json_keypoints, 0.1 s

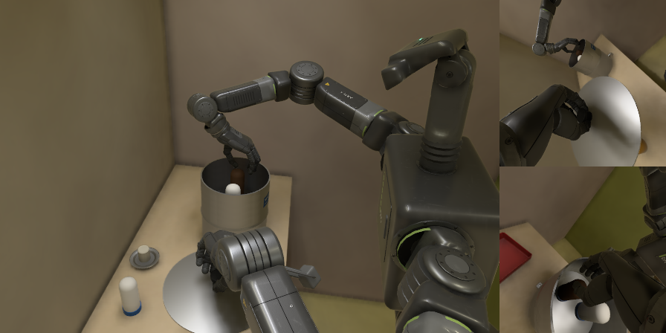R 475 -279 241, 0 1 -100, -95 -32 0, 26, tips 24 38 120, 21 79 125, 4 79 125, -13 79 122, -29 80 110. L 391 202 309, 34 -1 -94, -20 98 -8, 18, tips 13 -32 124, 22 -64 125, 4 -67 125, -12 -60 122, -28 -63 110. Base. Camera 253 659 854, 17 -83 -54, -97 -22 4
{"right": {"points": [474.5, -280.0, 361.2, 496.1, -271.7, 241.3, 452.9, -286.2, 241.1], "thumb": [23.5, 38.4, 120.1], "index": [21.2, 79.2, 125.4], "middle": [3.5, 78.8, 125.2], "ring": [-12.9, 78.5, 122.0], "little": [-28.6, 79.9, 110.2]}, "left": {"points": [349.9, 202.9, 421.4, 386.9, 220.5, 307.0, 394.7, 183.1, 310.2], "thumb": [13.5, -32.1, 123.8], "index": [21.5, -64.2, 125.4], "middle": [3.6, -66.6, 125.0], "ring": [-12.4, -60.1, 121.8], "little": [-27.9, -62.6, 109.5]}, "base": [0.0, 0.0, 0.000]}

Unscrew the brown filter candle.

{"right": {"points": [476.5, -272.1, 372.0, 523.3, -264.3, 252.0, 429.4, -280.1, 252.1], "thumb": [8.5, -11.6, 120.1], "index": [21.1, 81.1, 125.1], "middle": [4.5, 80.8, 125.2], "ring": [-12.2, 81.4, 121.2], "little": [-27.3, 83.3, 108.9]}, "left": {"points": [351.6, 206.4, 420.4, 390.0, 216.5, 306.5, 394.8, 193.7, 308.5], "thumb": [14.7, -43.3, 120.7], "index": [20.8, -54.5, 122.5], "middle": [4.0, -63.9, 124.6], "ring": [-12.4, -60.2, 121.8], "little": [-27.9, -62.7, 109.5]}, "base": [0.0, 0.6, 0.003]}
